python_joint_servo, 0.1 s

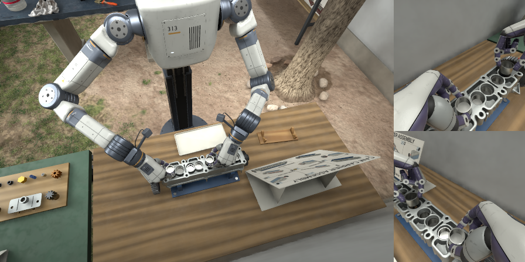R joints 35 59 -48 107 78 -44 24, 515 -189 183, -16 48 -87, 95 31 0, 17, tips 14 24 124, 15 68 125, 6 45 63, -10 43 56, -22 42 51. L joints 33 21 -40 101 50 -66 30, 526 -18 183, -22 -45 -86, -90 43 0, 17, tips 15 -24 124, 15 -67 125, 7 -45 62, -10 -43 56, -22 -42 50. Torso joints 825. Base. Camera 787 -171 950, -46 16 -87, 31 95 1
right.servo_j([0.604, 1.035, -0.840, 1.871, 1.353, -0.776, 0.426])
right.gripper.move(0.017)
right.move_thumb(0.014, 0.024, 0.124)
right.move_index(0.015, 0.068, 0.125)
right.move_middle(0.006, 0.045, 0.063)
right.move_ring(-0.010, 0.043, 0.056)
right.move_little(-0.022, 0.042, 0.051)
left.servo_j([0.573, 0.366, -0.706, 1.762, 0.867, -1.157, 0.517])
left.gripper.move(0.017)
left.move_thumb(0.015, -0.024, 0.124)
left.move_index(0.015, -0.067, 0.125)
left.move_middle(0.007, -0.045, 0.062)
left.move_ring(-0.010, -0.043, 0.056)
left.move_little(-0.022, -0.042, 0.050)
torso.move(0.825)
base.move(0.000, 0.000, 0.000)

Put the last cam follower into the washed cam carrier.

right.servo_j([0.602, 1.032, -0.841, 1.866, 1.354, -0.774, 0.420])
right.gripper.move(0.002)
right.move_thumb(0.015, 0.038, 0.121)
right.move_index(0.016, 0.055, 0.121)
right.move_ring(-0.010, 0.044, 0.056)
right.move_little(-0.021, 0.042, 0.051)
left.servo_j([0.574, 0.364, -0.707, 1.754, 0.867, -1.153, 0.512])
left.gripper.move(0.002)
left.move_thumb(0.016, -0.036, 0.121)
left.move_index(0.017, -0.054, 0.122)
left.move_ring(-0.010, -0.042, 0.056)
left.move_little(-0.022, -0.042, 0.051)
